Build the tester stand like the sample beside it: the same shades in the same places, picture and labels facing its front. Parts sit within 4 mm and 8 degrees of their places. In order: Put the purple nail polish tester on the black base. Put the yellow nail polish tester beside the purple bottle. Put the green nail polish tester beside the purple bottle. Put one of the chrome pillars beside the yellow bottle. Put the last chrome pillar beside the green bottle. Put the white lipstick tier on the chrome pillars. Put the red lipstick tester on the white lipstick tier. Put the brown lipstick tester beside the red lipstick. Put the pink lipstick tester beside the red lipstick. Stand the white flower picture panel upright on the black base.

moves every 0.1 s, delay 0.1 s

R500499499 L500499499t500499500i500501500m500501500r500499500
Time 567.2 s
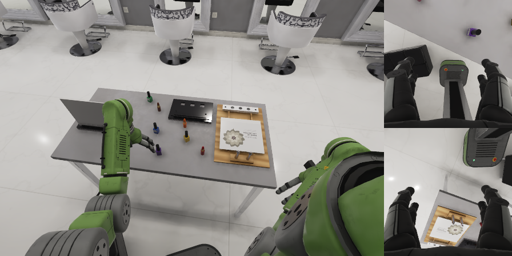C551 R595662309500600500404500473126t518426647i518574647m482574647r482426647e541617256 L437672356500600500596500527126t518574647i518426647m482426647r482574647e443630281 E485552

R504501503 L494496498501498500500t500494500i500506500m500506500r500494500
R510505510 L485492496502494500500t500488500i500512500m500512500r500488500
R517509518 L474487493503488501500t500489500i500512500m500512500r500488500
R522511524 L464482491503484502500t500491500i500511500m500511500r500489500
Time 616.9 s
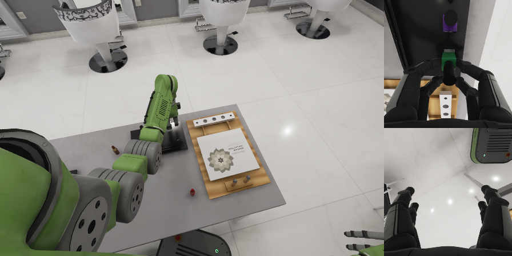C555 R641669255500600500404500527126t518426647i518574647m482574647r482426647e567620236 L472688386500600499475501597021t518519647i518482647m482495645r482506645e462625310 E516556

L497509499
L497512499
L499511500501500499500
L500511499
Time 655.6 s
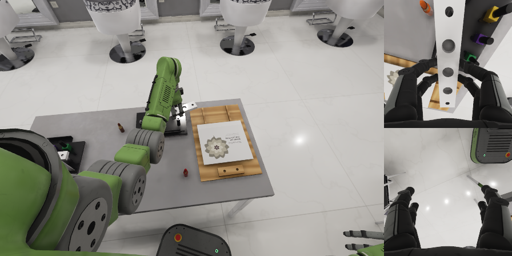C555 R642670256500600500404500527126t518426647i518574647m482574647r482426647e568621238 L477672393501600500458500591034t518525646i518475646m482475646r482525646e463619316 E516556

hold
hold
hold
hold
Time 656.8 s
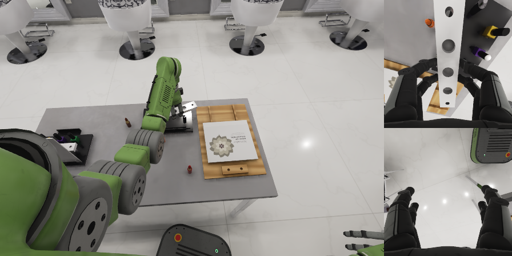C555 R641670255500600500404500527126t518426647i518574647m482574647r482426647e567621236 L475672392500600500463500593034t518525646i518475646m482475646r482525646e462619316 E516556

L476494507500520500500
L478501506500518500500
L484510504500513500500
L491512503500507501500
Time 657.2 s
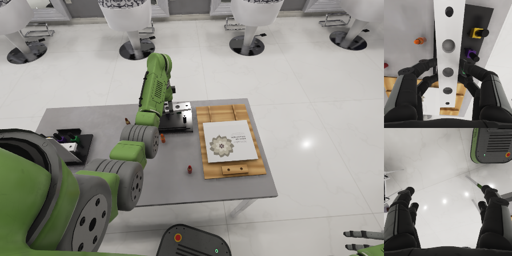C555 R642670255500600500404500527126t518426647i518574647m482574647r482426647e568621236 L466672395500600500488500599034t518525646i518475646m482475646r482525646e459617319 E516556

L497510500
L500507499501501500500
L500503498
L499501499
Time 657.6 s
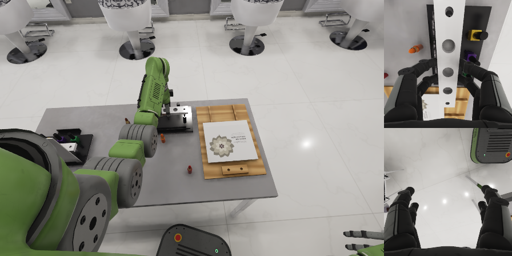C555 R642670255500600500404500527126t518426647i518574647m482574647r482426647e568621236 L465676396500600500493500600034t518525646i518475646m482475646r482525646e459617318 E516556

hold
L499500499
hold
hold
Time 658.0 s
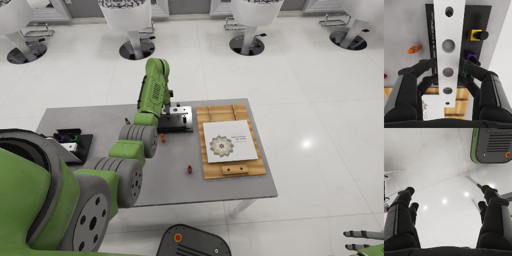C555 R642670255500600500404500527126t518426647i518574647m482574647r482426647e568621236 L464676396500600500493500600034t518525646i518475646m482475646r482525646e459617319 E516556

hold
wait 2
L499503499
L498507499
L498509499
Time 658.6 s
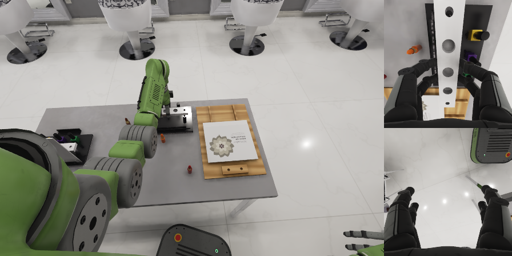C555 R642670255500600500404500527126t518426647i518574647m482574647r482426647e568621236 L464678396500600500493500600034t518525646i518475646m482475646r482525646e459618319 E516556

L499508499
L500508499
L500507498
L499504499
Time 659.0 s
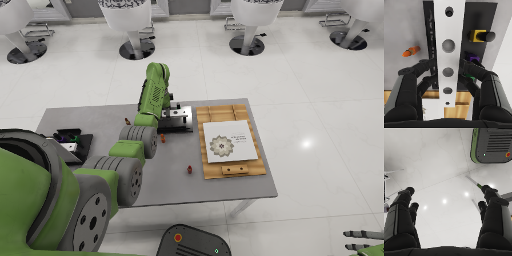C555 R642670255500600500404500527126t518426647i518574647m482574647r482426647e568621236 L464682396500600500493500600034t518525646i518475646m482475646r482525646e459618318 E516556

hold
hold
hold
L500502499
L500505499
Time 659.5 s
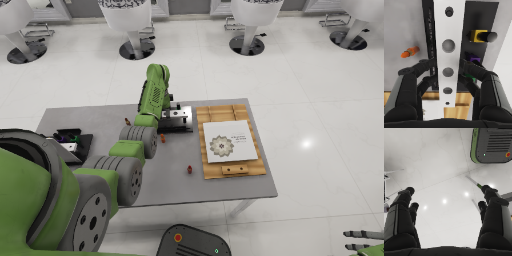C555 R642670255500600500404500527126t518426647i518574647m482574647r482426647e568621236 L464683396500600500493500600034t518525646i518475646m482475646r482525646e459618319 E516556

L500505498
hold
hold
L499500499t500483494i500523492m500524491r500476491
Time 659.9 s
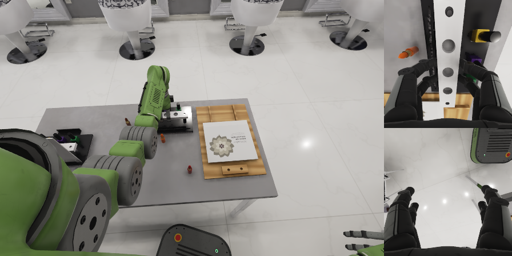C555 R642670255500600500404500527126t518426647i518574647m482574647r482426647e568621236 L464685396500600500493500600034t518525646i518475646m482475646r482525646e459619318 E516556

Lt500494498i500508498m500509498r500491498
Lt500501500i500499500m500499500r500501500
Lt500501500i500499500m500499500r500501500
Lt500502500i500499500m500499500r500502500
Lt500502500i500498500m500499500r500502500
Lt500506500i500495500m500494500r500505500
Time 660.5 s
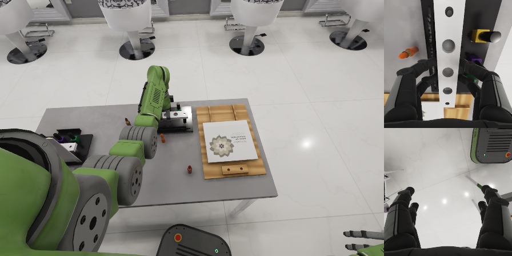C555 R642670255500600500404500527126t518426647i518574647m482574647r482426647e568621236 L464685396500600500493500600040t518528646i518472646m482473646r482528646e459619319 E516556

Lt500508500i500492500m500491500r500508500
hold
hold
L499498499t500501501i500498501
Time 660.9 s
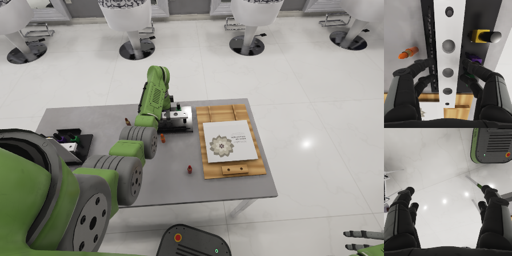C555 R642670255500600500404500527126t518426647i518574647m482574647r482426647e568621236 L464685396500600500493500600054t518535646i518465646m482465646r482535646e459619319 E516556

L500492499
L501485498
L505480491
L509478481
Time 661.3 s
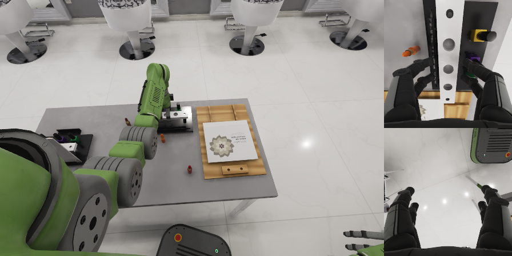C555 R642670255500600500404500527126t518426647i518574647m482574647r482426647e568621236 L465679394500600500493500600055t518536647i518464647m482464646r482536646e459619317 E516556

L517483466
L523491454
L526497448
L528499447
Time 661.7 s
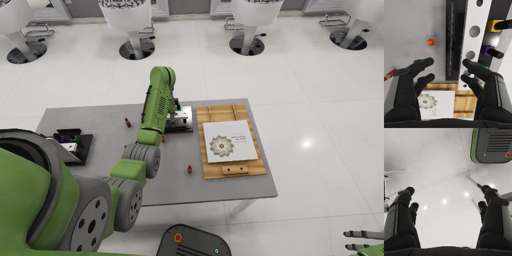C555 R642670255500600500404500527126t518426647i518574647m482574647r482426647e568621236 L474675378500600501492499600055t518536647i518464647m482464646r482536646e462628302 E516556

L528500447
L527501447
L527501447
L527501447
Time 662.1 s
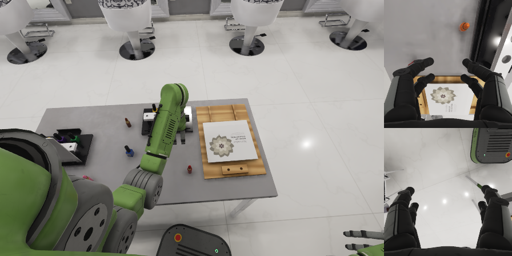C555 R642670255500600500404500527126t518426647i518574647m482574647r482426647e568621237 L486675356500600501493499600055t518536647i518464647m482464646r482536646e463634285 E516556

R499499499 L526501449
L524502451
L521505458
L517508466
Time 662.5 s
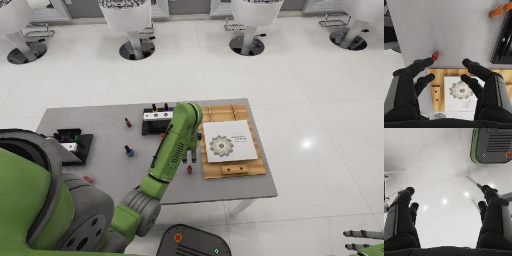C555 R642670255500600500404500527126t518426647i518574647m482574647r482426647e568621237 L497675336500600501493499600055t518536647i518464647m482464646r482536646e461636272 E516556

L510512479
L504513490
L501509496
L500504498
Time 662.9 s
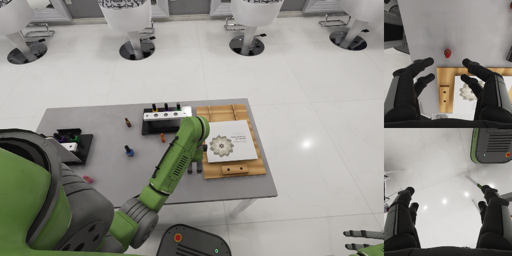C555 R642670255500600500404500527126t518426647i518574647m482574647r482426647e568621237 L500680330500600500493500600055t518536647i518464647m482464646r482536646e460639268 E516556

hold
hold
hold
L499512499t500495500i500505500m500505501r500495501
L499524499m500510501r500490501
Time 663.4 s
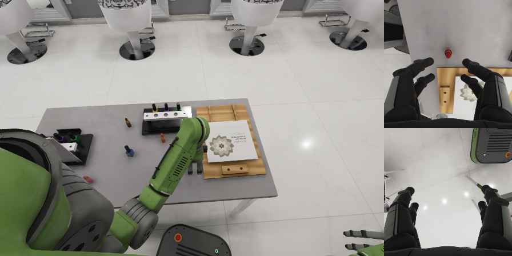C555 R642670255500600500404500527126t518426647i518574647m482574647r482426647e568621237 L500681330500600500493500600055t518535647i518464647m482464646r482536646e460639267 E516556

L498532499t500494500i500505500m500505501r500495501
L498533499t500494500i500505500m500506500r500495500
L499528498t500498500i500502500m500502500
L499520499t500494499i500509498m500510498r500490498
